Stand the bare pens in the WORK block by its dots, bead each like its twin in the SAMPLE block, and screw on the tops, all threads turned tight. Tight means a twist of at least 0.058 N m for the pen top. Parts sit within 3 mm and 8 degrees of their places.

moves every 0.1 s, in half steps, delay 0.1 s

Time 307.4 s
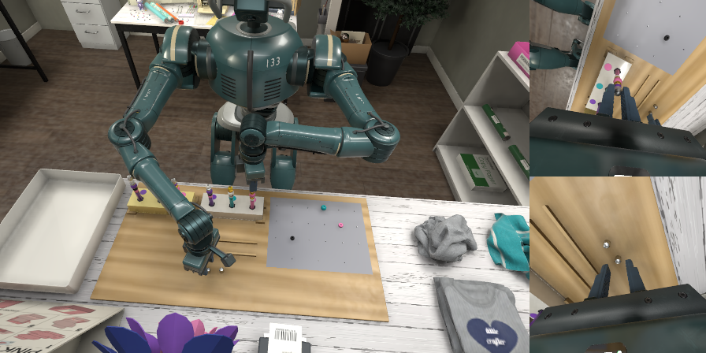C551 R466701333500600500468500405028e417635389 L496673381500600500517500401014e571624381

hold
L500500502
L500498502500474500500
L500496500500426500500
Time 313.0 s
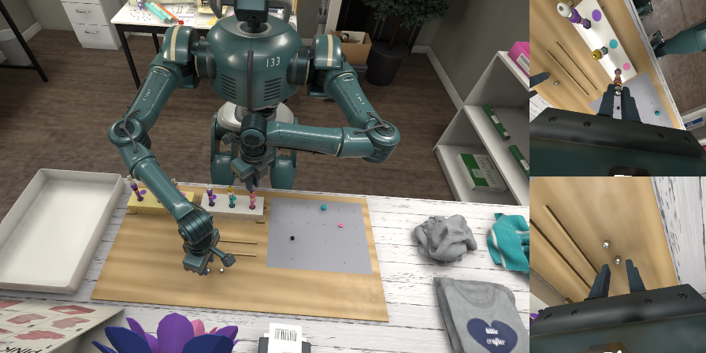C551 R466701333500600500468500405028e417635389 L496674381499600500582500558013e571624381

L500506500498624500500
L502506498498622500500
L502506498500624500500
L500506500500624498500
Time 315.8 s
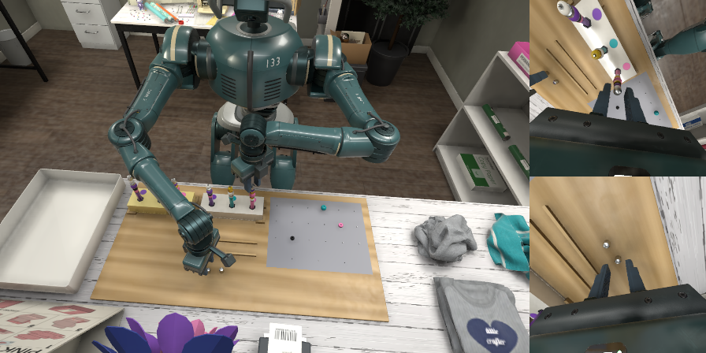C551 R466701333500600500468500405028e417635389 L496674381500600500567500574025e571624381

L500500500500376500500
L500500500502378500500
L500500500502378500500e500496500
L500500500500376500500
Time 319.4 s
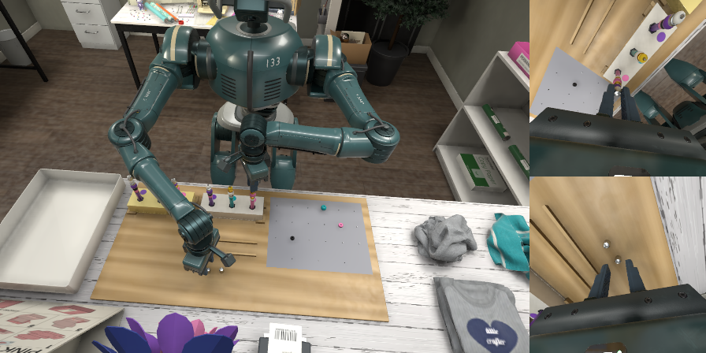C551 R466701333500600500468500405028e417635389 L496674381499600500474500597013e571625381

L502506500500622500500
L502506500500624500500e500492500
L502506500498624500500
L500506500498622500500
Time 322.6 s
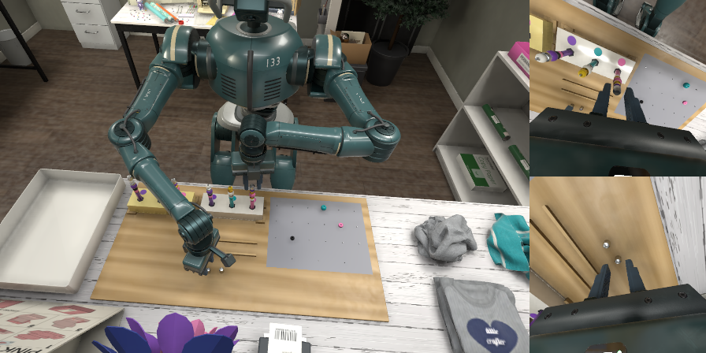C551 R466701333500600500468500405028e417635389 L496674381500600500598500522026e571623381

L500500500500382500500
L500500500500382500500e502496500
L500500500500384500500
L500500500502382500500
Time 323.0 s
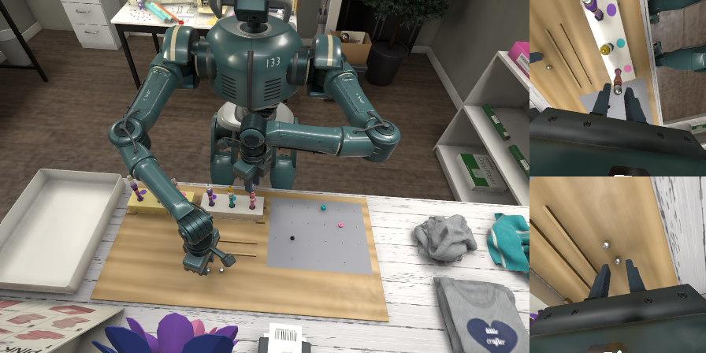C551 R466701333500600500468500405028e417635389 L496674381500600500548500588026e571624381

L500500500502380500500
L500500500500382500500
L500500500500382500500
L500500500500382500500
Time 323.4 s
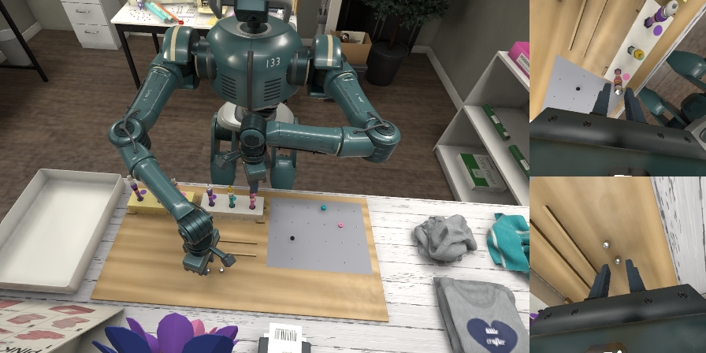C551 R466701333500600500468500405028e417635389 L496674381500600500465500594026e571624381

L500500500502380500500
L500500500502382500500
L500500500500408500500
L500500500500454500500
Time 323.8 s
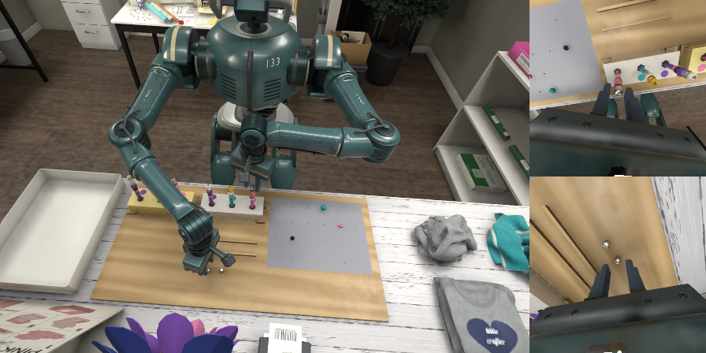C551 R466701333500600500468500405028e417635389 L496674381500600500406499535026e571624381

hold
hold
L500502500500500498484
hold
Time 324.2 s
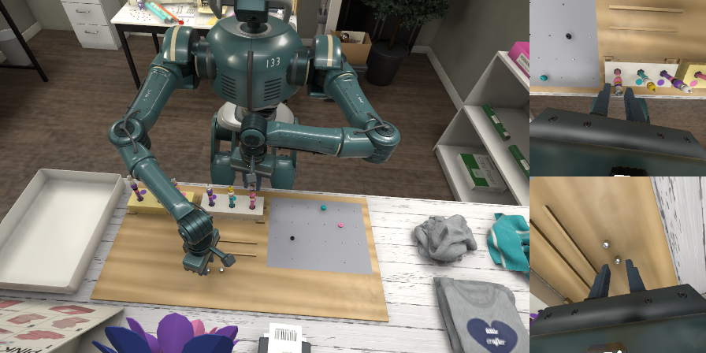C551 R465701333500600500468500405028e417635389 L496674381499600500403499524026e571625381

hold
hold
hold
hold
R500502500 L500500500500508502495
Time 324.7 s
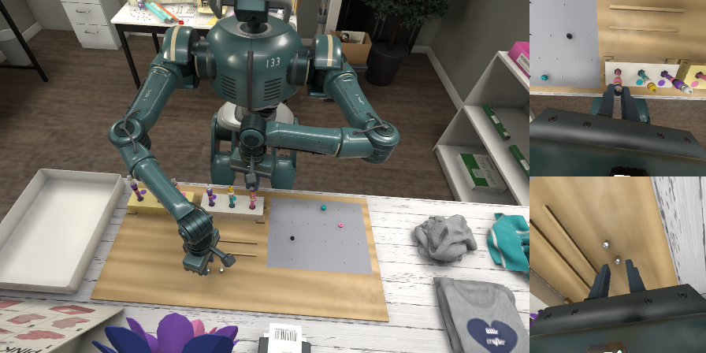C551 R466701333500600500468500405028e417635389 L496674381500600500403500524014e571625381

R502516498 L500500500500546502500
R502532498 L500502500500586500500
R502536500 L500504500500608500500e502494500
R500530500 L500504500500610500500
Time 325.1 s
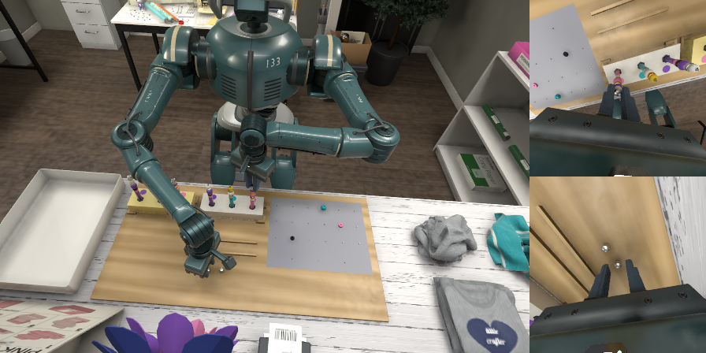C551 R466705333500600500468501405028e418637389 L496674381500600500421500562013e571625381

R500518500 L500504500500610500500
L500504500500612500500
L500504500500612500500
L500504500498612502500
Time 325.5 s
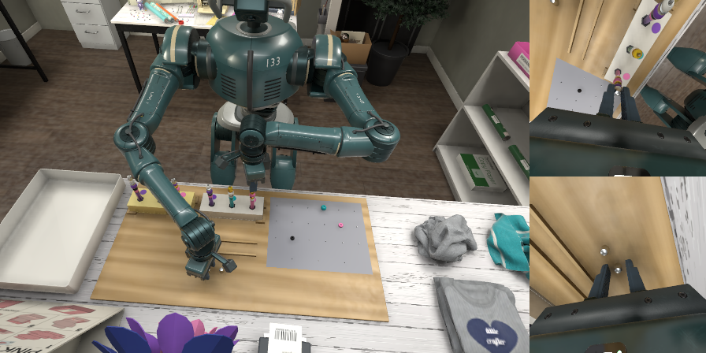C551 R466709333500600500468500405028e419639390 L496674381500600500490500599013e571624381

L500504500500612502500
L502504500500612500500
L502504500498612500500
L500504500498612500500
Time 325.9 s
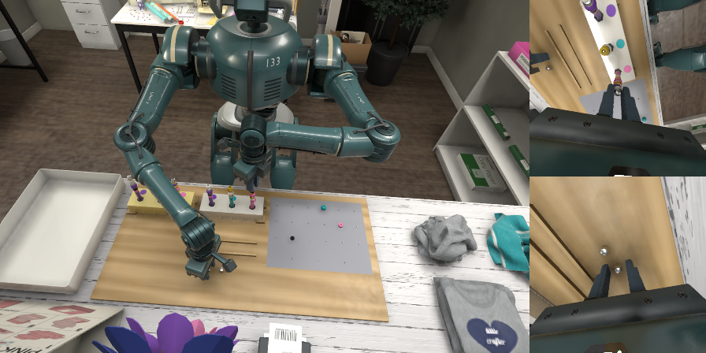C551 R466709333500600500468500405028e419639390 L496674381500600500565500576013e571624381

L500504500500612500500
L500504500500612500500
L502504498500612500500
L502504498498612500504
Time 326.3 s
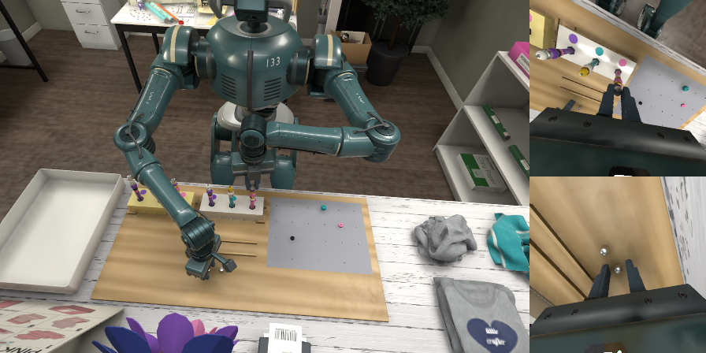C551 R466709333500600500468500405028e419639390 L496674381500600500600500505014e571624381

L500502500498610500500
L500502500498610500500
L502502500500612500500e500492500
L502502500500606500500
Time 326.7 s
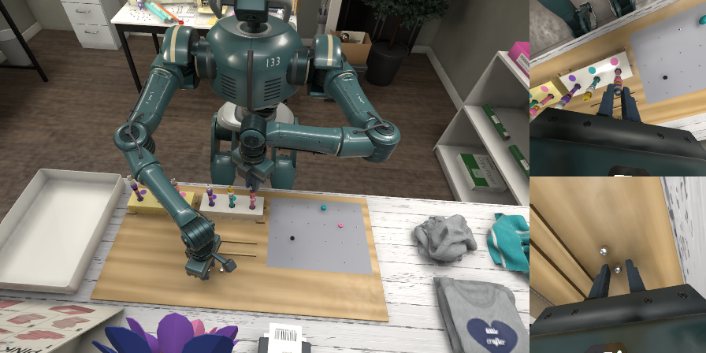C551 R466709333500600500468500405028e419639390 L496674381500600500565500424014e571623381

L500502500500566500500
hold
L500500500500504500500
hold
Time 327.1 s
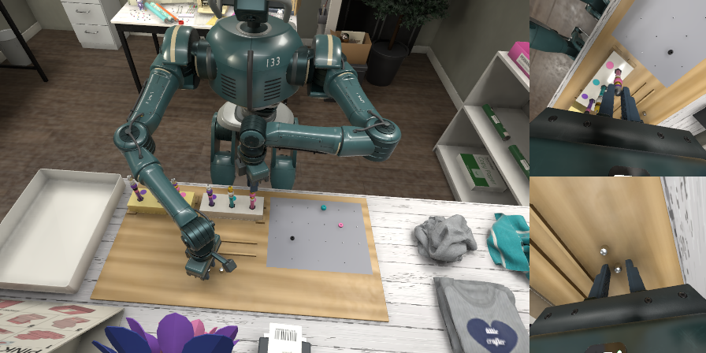C551 R466709333500600500468500405028e419639390 L496674381500600500541501409013e571623381

R500500500500498500481 L500500500500500500519
hold
hold
hold
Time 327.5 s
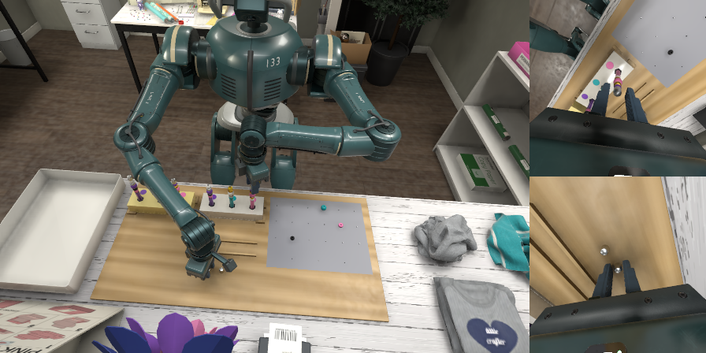C551 R466709333500600500469500405015e419639390 L496674381500600501541501409032e571623381

hold
hold
R500500500500500500495 L500496500
L502476500500496500500
R500496500 L504454500498488500500
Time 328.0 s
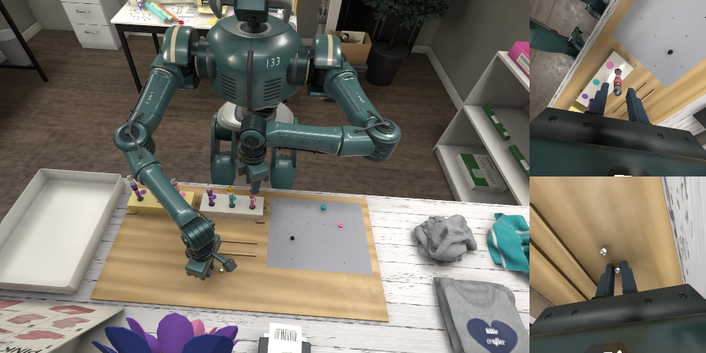C551 R466709333500600500469500405013e419639390 L496672381500600500542501409032e571622381

R500480502500494500500 L514444499500478500500
R501460510500484500500 L528450496500472500500
R498440532500464500500 L546480495500468500500
R497430554500442500500 L562514496500464498500
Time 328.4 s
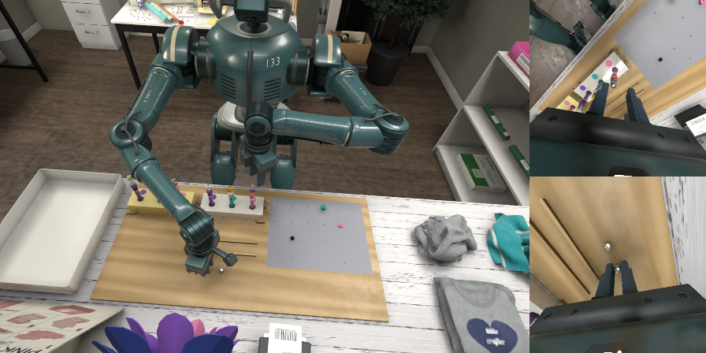C551 R466703334500600500477500403013e417637390 L500663381499600500555500417032e574618382

R494426570500430500500 L574550495502456498500
R495428580502426502500 L574570495500452500500
R495428586502424502500 L564570496500458500500
R496430588502422500500 L546554497500468500500
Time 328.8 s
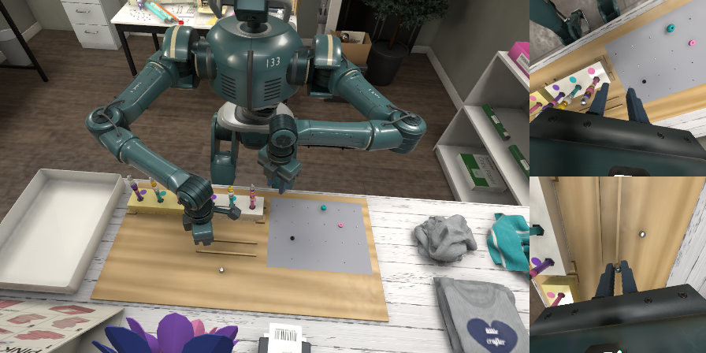C551 R465686352500600499534499406013e402627394 L516676380500600500581500441032e591624390

R494432591502422500500 L524530498500480500500
R492434593502422500500 L508512498
R494440593504424500500
R494448591504426502500 L500500500
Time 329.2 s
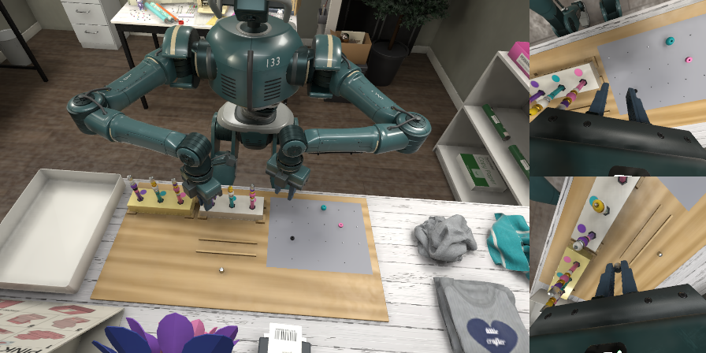C551 R463672371500600500579500438013e393621399 L519680379500600500586500448032e594626392

R495464574502440502500
R496482556502456500500
R500496532502476500500
R501502512502490500500
